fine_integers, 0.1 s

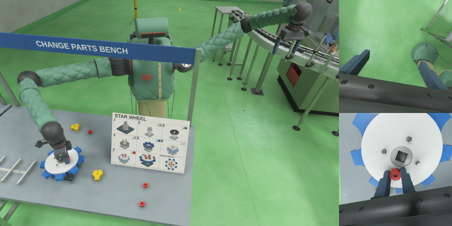R 724 -489 112, 0 0 -100, -97 -25 0, 23. L 418 738 515, 0 0 -100, 0 -100 0, 110. Base. Camera 1390 -73 970, -74 12 -66, 14 99 3
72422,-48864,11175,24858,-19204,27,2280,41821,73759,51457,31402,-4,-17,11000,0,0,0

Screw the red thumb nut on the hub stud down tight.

72415,-48846,11256,24859,-19191,23,3780,41846,73768,51442,31405,-1,-10,11000,-5,1,-1
